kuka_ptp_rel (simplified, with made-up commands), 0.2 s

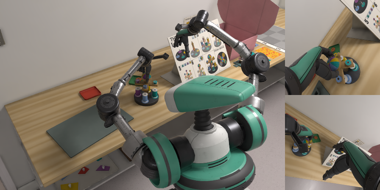R joints 151 41 -83 85 -89 99 -136, 572 -168 323, 0 0 -100, 100 0 0, 96, tips 15 -12 123, 21 106 124, 4 106 125, -13 107 122, -28 104 102. L joints 127 20 -82 77 78 -77 42, 662 -14 152, 0 -1 -100, -95 31 -1, 49, tips 15 -15 124, 24 -78 125, 6 -78 125, -10 -43 56, -22 -42 51. Torso joints 80. Base. Camera -442 521 960, 72 -33 -61, -42 -91 -1

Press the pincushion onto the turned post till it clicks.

L: PTP_REL {A1 -0.11, A2 0.09, A3 -0.04, A4 0.23, A5 -0.12, A6 0.07, A7 0.15}
L: GRIP(33.8)
